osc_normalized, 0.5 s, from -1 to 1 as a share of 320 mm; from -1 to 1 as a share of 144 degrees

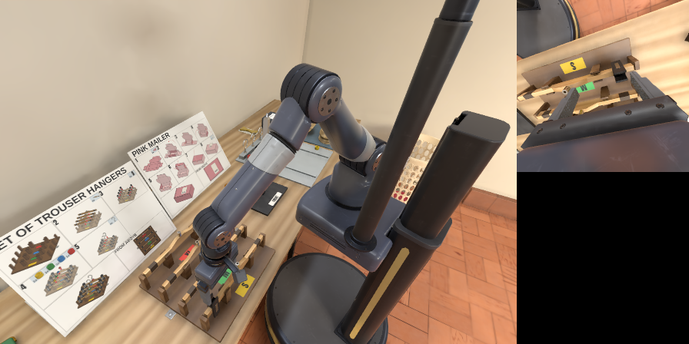R 141 505 129, 1 -1 -100, -27 96 -2, 98. Base. Camera -173 708 776, 55 -58 -60, -71 -71 4

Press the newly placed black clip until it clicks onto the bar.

[0.019, -0.063, -0.038, 0.000, 0.000, 0.000, -0.99, 0.000, 0.000, 0.000]
